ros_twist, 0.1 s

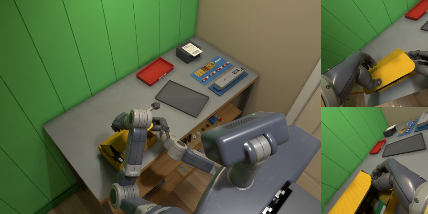R 545 -115 117, 87 35 -34, 36 -93 -5, 0, tips 15 40 124, 21 54 125, 5 54 125, -12 54 121, -27 52 109. L 524 8 206, 0 0 -100, -100 0 0, 45, tips 15 -17 124, 21 -77 125, 4 -77 125, -13 -78 121, -28 -79 109. Base. Camera -37 355 1147, 46 -44 -77, -70 -71 -1

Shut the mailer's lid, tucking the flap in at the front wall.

right_twist: {linear: {x: 0.000, y: -0.001, z: 0.017}, angular: {x: 0.00, y: 0.00, z: 0.00}}
right_gripper: {position: 0.000}
right_thumb: {thumb_x: 0.003, thumb_y: -0.069, thumb_z: 0.019}
right_index: {index_x: 0.002, index_y: 0.031, index_z: 0.008}
right_middle: {middle_x: -0.005, middle_y: 0.041, middle_z: 0.020}
right_ring: {ring_x: 0.000, ring_y: 0.021, ring_z: 0.000}
right_little: {little_x: 0.000, little_y: 0.010, little_z: 0.000}
left_twist: {linear: {x: -0.003, y: -0.003, z: -0.051}, angular: {x: 0.00, y: 0.00, z: 0.00}}
left_gripper: {position: 0.045}
left_thumb: {thumb_x: 0.000, thumb_y: 0.000, thumb_z: 0.000}
left_index: {index_x: 0.000, index_y: 0.000, index_z: 0.000}
left_middle: {middle_x: 0.000, middle_y: 0.000, middle_z: 0.000}
left_ring: {ring_x: 0.000, ring_y: 0.000, ring_z: 0.000}
left_little: {little_x: 0.000, little_y: 0.000, little_z: 0.000}
cmd_vel: {linear: {x: 0.000, y: 0.000}, angular: {z: 0.00}}
